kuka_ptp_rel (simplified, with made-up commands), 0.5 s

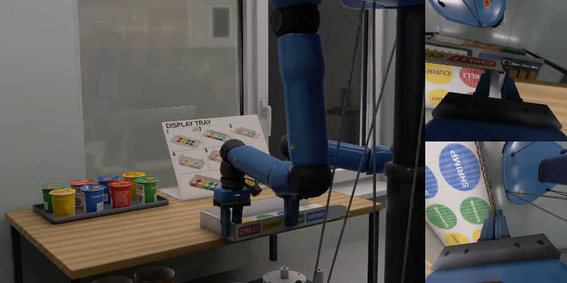R joints -46 -3 103 0 -100 -44, 313 26 845, 1 0 -100, -100 0 -1, 6. L joints -1 -15 114 -4 -99 0, 340 224 844, 0 6 -100, 1 100 6, 25. Torso joints 750. Base. Camera -1017 1155 1357, 83 -54 -16, -54 -84 -2

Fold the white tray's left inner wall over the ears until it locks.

R: GRIP(0.0)
L: PTP_REL {A1 0.08, A2 -0.04, A3 -0.02, A4 -0.09, A5 0.21, A6 0.00}
L: GRIP(0.3)
